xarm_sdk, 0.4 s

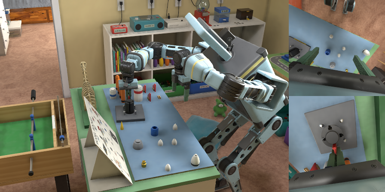R 605 -298 96, -1 -1 -100, 95 -30 -1, 3. L 456 45 261, 0 0 -100, 0 100 0, 110. Base. Camera 1272 1357 1096, -37 -79 -48, -91 42 0
right.set_servo_cartesian([605.4, -297.6, 95.7, -179.7, 0.5, 72.3])
right.set_gripper_position(22)
left.set_servo_cartesian([455.5, 45.0, 260.9, -180.0, 0.0, 180.0])
left.set_gripper_position(850)
base.move(0.0, 0.0, 0.0)

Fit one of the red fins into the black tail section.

right.set_servo_cartesian([605.1, -298.4, 72.8, -179.8, 0.4, 72.2])
right.set_gripper_position(3)
left.set_servo_cartesian([455.4, 45.1, 261.0, -180.0, 0.0, 180.0])
base.move(-0.1, 0.0, 0.0)
